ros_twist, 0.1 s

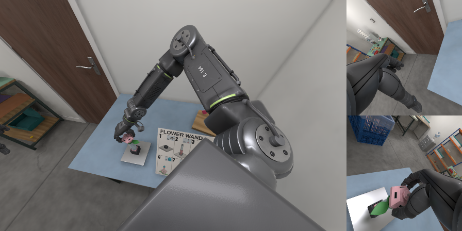R 472 -77 207, -1 -1 -100, 40 92 -1, 49, tips 12 7 104, 20 70 105, 5 68 105, -8 33 50, -17 33 45. L 575 199 425, 0 0 -100, -100 0 0, 81, tips 13 10 103, 18 -89 104, 3 -90 105, -11 -90 102, -24 -88 86. Base. Head -44 51. Camera 109 -51 741, 44 -44 -78, -70 -72 0

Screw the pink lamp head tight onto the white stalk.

right_twist: {linear: {x: 0.002, y: -0.002, z: -0.006}, angular: {x: -0.01, y: 0.03, z: -1.55}}
right_gripper: {position: 0.034}
right_thumb: {thumb_x: 0.000, thumb_y: 0.000, thumb_z: 0.000}
right_index: {index_x: 0.000, index_y: 0.000, index_z: 0.000}
right_middle: {middle_x: 0.000, middle_y: 0.000, middle_z: 0.000}
right_ring: {ring_x: 0.000, ring_y: 0.000, ring_z: 0.000}
right_little: {little_x: 0.000, little_y: 0.000, little_z: 0.000}
left_twist: {linear: {x: 0.000, y: 0.000, z: 0.000}, angular: {x: 0.00, y: 0.00, z: 0.00}}
left_gripper: {position: 0.081}
left_thumb: {thumb_x: 0.000, thumb_y: 0.000, thumb_z: 0.000}
left_index: {index_x: 0.000, index_y: 0.000, index_z: 0.000}
left_middle: {middle_x: 0.000, middle_y: 0.000, middle_z: 0.000}
left_ring: {ring_x: 0.000, ring_y: 0.000, ring_z: 0.000}
left_little: {little_x: 0.000, little_y: 0.000, little_z: 0.000}
cmd_vel: {linear: {x: 0.000, y: 0.000}, angular: {z: 0.00}}
head: {pan: 0.00, tilt: 0.00}
